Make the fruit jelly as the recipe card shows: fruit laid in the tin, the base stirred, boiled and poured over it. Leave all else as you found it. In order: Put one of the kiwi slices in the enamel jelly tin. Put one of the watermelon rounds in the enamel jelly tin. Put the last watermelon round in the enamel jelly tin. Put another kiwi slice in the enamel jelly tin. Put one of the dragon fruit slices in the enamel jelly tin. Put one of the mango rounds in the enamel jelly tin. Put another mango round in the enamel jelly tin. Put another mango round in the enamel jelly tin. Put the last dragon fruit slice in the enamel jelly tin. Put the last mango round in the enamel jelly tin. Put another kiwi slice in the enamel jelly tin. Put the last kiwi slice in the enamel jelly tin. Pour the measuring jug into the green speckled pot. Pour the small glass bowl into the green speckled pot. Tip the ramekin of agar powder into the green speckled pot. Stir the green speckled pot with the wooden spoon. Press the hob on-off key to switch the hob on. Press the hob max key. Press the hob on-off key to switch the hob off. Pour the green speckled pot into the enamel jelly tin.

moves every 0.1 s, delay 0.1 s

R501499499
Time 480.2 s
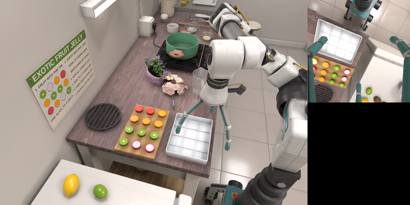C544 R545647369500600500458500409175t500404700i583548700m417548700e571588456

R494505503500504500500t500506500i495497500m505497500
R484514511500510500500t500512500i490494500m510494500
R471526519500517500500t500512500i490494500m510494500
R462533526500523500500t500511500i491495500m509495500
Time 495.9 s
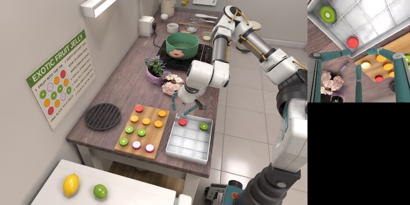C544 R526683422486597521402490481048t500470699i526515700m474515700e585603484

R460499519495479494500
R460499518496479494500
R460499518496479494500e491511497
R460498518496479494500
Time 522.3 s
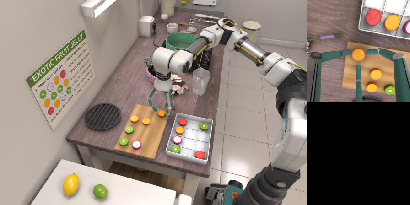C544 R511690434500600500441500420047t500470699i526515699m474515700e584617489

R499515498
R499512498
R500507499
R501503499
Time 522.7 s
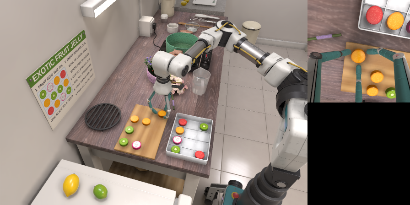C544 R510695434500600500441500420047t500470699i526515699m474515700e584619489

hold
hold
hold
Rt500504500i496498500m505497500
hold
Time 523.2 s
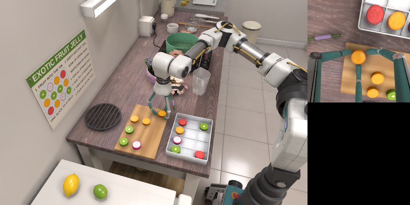C544 R511696434500600500441500420046t500471699i526515699m475515700e584619489

Rt500504500i496498500
Rt500504500i496498500m505497500
Ri496498500m505497500
Rt500499500i496498500m501500500
Rt500502499i496498499m505497498
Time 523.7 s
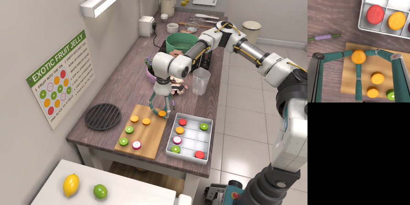C544 R510696434500600500441500420036t500475699i521512700m480512700e584619489

R501497498t500504499i495497498m506496498
R504484497501501500500t500505499e502490499
R508470495501502501500e507483501
R518464490502508501500e509479501
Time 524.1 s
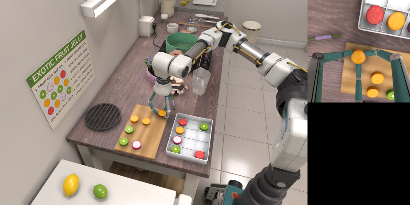C544 R511693434500600500440500420035t500475699i520512699m480511700e584616489

R529468485502514500500e511480502
R536480481503519500500e512483504
R538490480503521500500e510485504
R539497480503522500500e509488502
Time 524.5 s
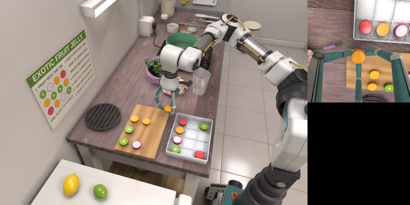C544 R521683429499600503428502431034t500475699i520512699m480511700e588610490

R538499480503522500500e508488501
R539500480503522499500
R539499480503523500500
R539500480503523500500
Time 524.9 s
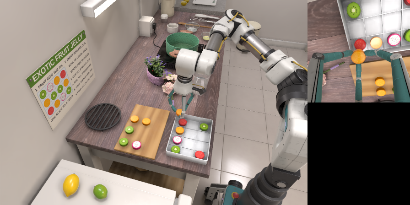C544 R534683423500600507412504453034t500476699i520512699m480511700e590605489

R537503481503522500500
R528516486502516499500
R517530493501510499500e496509501
R508535499
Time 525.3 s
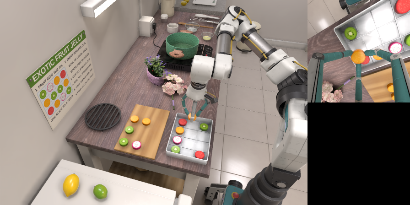C544 R546686417502599510403505475034t500476699i520512699m480511700e590604488

R504529501
R502517501
hold
hold
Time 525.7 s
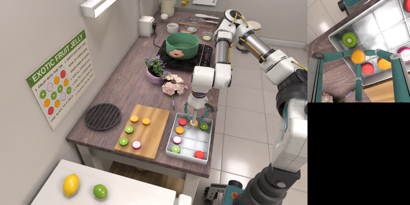C544 R547696418503599510403505477034t500476699i520512699m480511700e589607489

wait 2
R501500499t500502499i498498499m502498499
Rt500501500i500500501m500500501
Rt500499500i501501500m499501500
R500496498t500498500i501501500m499501500
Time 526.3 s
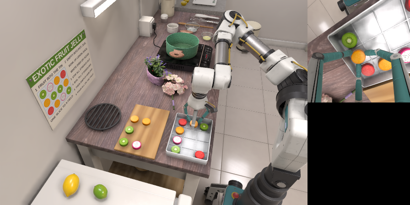C544 R547696418503599510403505477036t500475699i521512700m479512700e589608489

R500484497t500497500i502501499m498501499
R497471496t500497500i503501500m497501500
R486463496500500501500t500497500i504502500m495503500
R472463497499500501500
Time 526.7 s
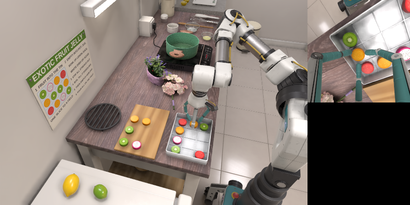C544 R547691417503599510403505477041t500472699i523513699m477513700e590604488

R457474500498500501500i502502500
R447486502497500501500e485502489
R441495504496500501500e482507489
R439498504496500501500t500499501
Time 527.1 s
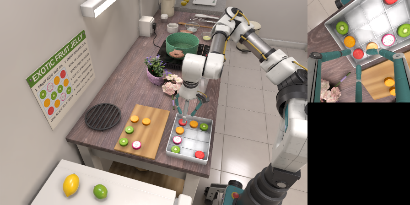C544 R532682418502600507403503477047t500470699i526515699m474515700e585603484

R440499505497500501500
R440501505497500502500
R441505505497500502500
R443510504497500502500e475515480
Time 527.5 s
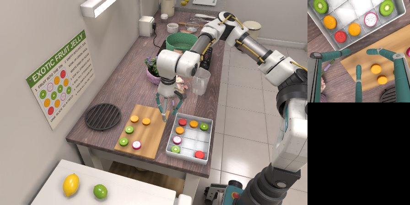C544 R507683420501600502403502477048t500469700i526515699m474515700e576608478

R450517503
R459520502
R475515501
R489507500
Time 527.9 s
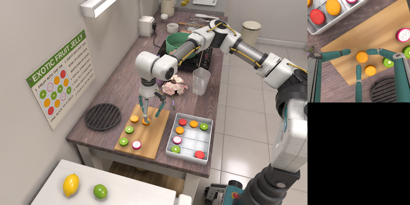C544 R493689421501600500403501477048t500469700i526515699m474515700e568613471

hold
hold
hold
R501506500
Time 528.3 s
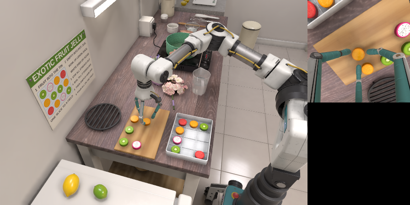C544 R491690421500600500403500477048t500469700i526515699m474515700e568613471

R501512501
R501516501
R500513500
hold
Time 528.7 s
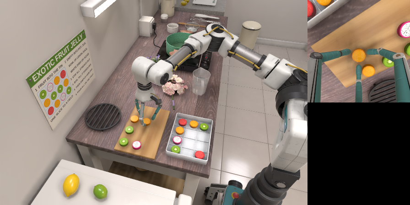C544 R491694422500600500403500477048t500469700i526515699m474515700e568616472

hold
hold
hold
Rt500506500i496498501m505497500
hold
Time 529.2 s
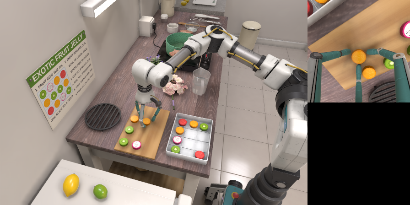C544 R491695422500600500403500477046t500470700i525515699m474515700e568616472

Rt500506500i496497500m505497500
Rt500506500i495497500m505497500
Rt500506500i495497500m505497500
Rt500502499i498498499m502499499
Rt500505498i494496498m506496498
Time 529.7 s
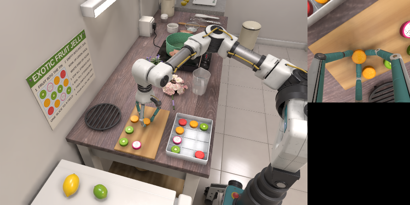C544 R491695422500600500403500477035t500477700i521513701m479512700e568616472

Ri494496497
hold
R501499498t500504499
hold
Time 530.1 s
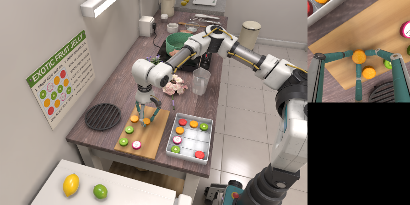C544 R491696421500600500403500477034t500477700i521512699m480512700e568616472

hold
hold
R503485497
R508471495500499500500
R522463487500496500500e511480505
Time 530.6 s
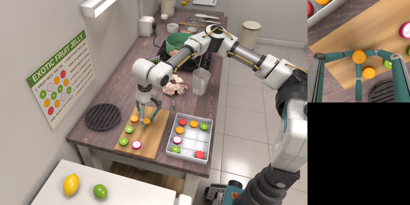C544 R492692421500600500403500477034t500477700i521512699m480511700e568615472

R536468480499492499500e513479507
R547479473499489498500
R552491470499487497500
R555497469499486497500
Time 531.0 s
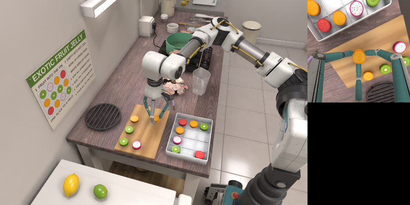C544 R506683413501600499406501466034t500477700i521512699m480511700e573608475

R556498468498485497500
R557499468498485497500e508497507
R556500468498485496500e505494504
R556500468499485496500
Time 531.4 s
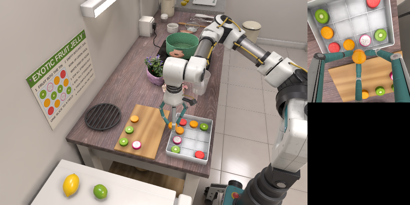C544 R526683402504600498414503449034t500477700i521512699m480511700e576607478

R555500468499486497500
R555501468498486497500
R552505470498487497500i495498499m506497498
R540517477498490497500
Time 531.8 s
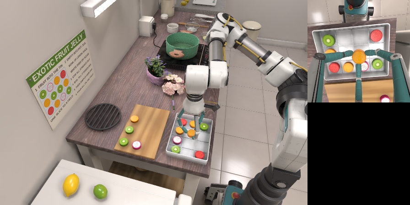C544 R545684392508600497424504435034t500477700i521512699m480512700e576606477

R525530486499494498500e493514498
R512534493
R505528497
R503517498
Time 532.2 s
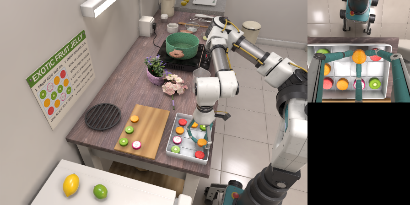C544 R552694388510599497428505431034t500477699i521513699m480512700e573610476

hold
hold
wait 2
Rt500502499i497498499m503499499
R500500499t500501500i500500501m500500501
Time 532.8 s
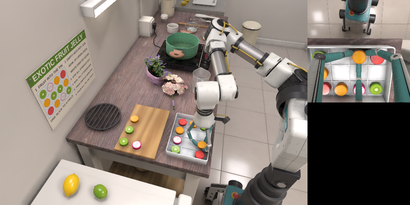C544 R552696388510599497428505431034t500477699i521513699m480512700e573611476

Rt500499500i501501500m499500500
R500496499t500498500i501501500m499501500
R499483499t500497500i502501499m498501499
R495470499t500497500i502501500m497501500
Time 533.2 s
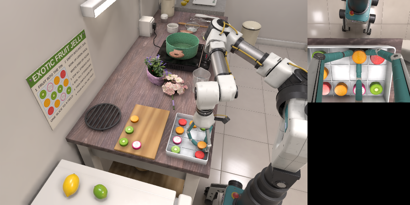C544 R552696388510599497428505431038t500476699i522514700m479513700e573611476

R483462499500496501500t500494500i504502500m495503500
R468464499501492501500i503501500m496502500
R453475498501488502500t500497500
R443488498501486503500e485503484
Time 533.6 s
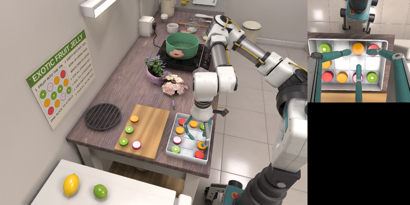C544 R545684388509600498431504427048t500469699i526515700m474515700e572607473

R439496497500485503500e482507480
R438499498500485504500
R438499498500485504500
R438499498501485504500
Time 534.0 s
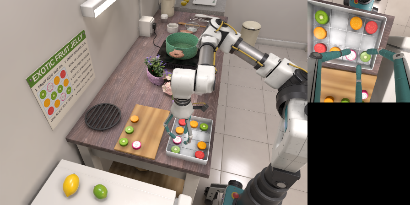C544 R523683388506600499446502416048t500469700i526515699m474515700e566610466

R437499498501484504500
R438500497501484504500e481510471
R439504498500486504500e480511468
R440509498500488504500e482512468
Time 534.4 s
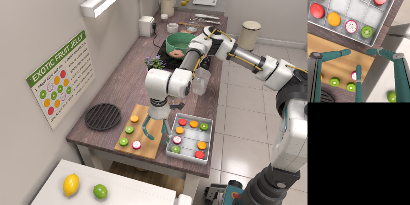C544 R501683388503600500462501407048t500469700i526515699m474515700e558613455

R447517498500492503500
R457521499
R474517499
R488508499
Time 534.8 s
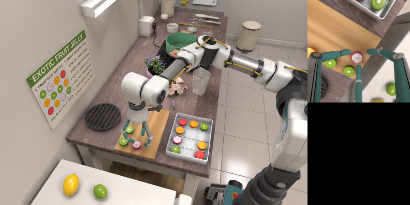C544 R483689388501600500471500404048t500469700i526515699m474515700e553619446

hold
hold
hold
R502506499
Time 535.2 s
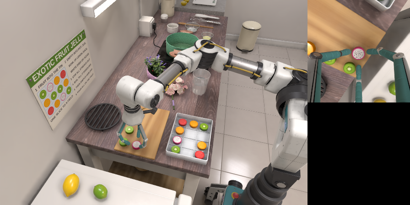C544 R481690388500600500471500404048t500469700i526515699m474515700e553619445

R502512499
R502515499500499500500
R501513499
hold
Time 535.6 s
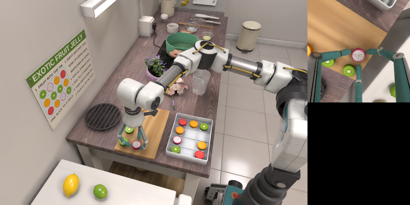C544 R481694388500600500471500404048t500469700i526515699m474515700e553622446

R501503499
hold
hold
hold
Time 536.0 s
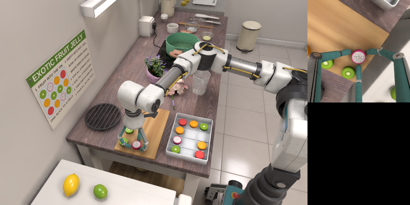C544 R481695388500600500472500404048t500469700i526515699m474515700e553622446

R501499498t500503500i498499500m502498500
Rt500505500i496497500m504497500
Rt500505500
Rt500505500i496497500m505498500
Rt500505500i496498500m505498500
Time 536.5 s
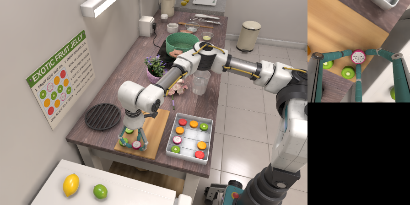C544 R481695387500600500472500404039t500474699i523513699m477513699e553622446

Rt500505500i496498500
Rt500502499i497499499m503498499
Rt500504499i494497498m506496498
hold
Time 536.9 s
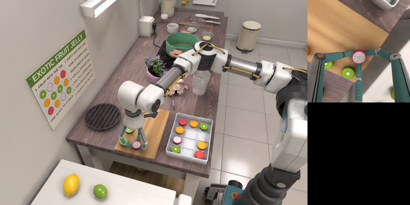C544 R481695387500600500472500404035t500477699i521512699m479512700e553622446

Rt500504499
Ri495497499
hold
hold
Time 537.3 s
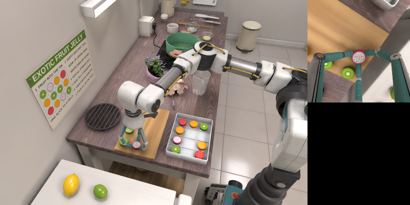C544 R481695387500600500472500404034t500477699i521512699m479512700e553622446

R505484499501501500500
R511469501
R527462504500505499500e512477518
R544468507500508498500e518477530
